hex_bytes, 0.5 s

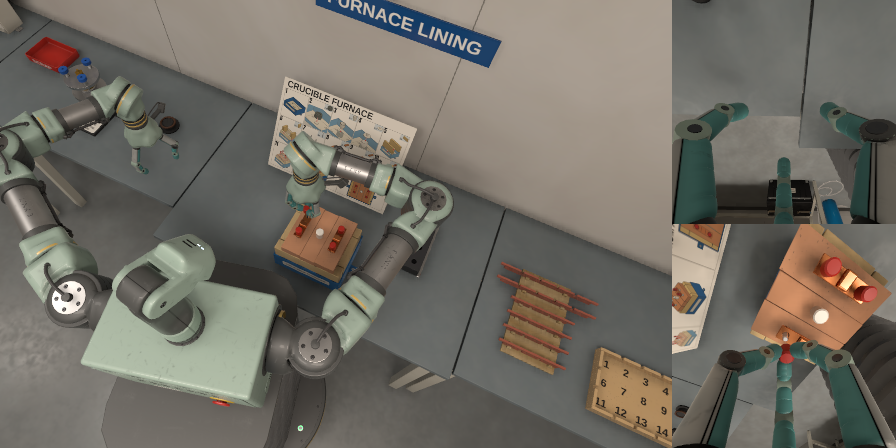R -24 961 532, 0 100 1, -43 0 -90, 11, tips 0 -11 146, 13 9 146, -12 7 146. L -465 1012 714, 0 100 0, 99 0 10, 90, tips 0 54 147, 46 -27 147, -46 -27 147. Base. Camera 1953, 5 89 45, 100 -6 0

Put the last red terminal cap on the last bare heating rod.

82C7E08CC7C57F6801EF68008008007FC7F97F381180D7F68008008008008008005CD800800800800800800800800800800800800
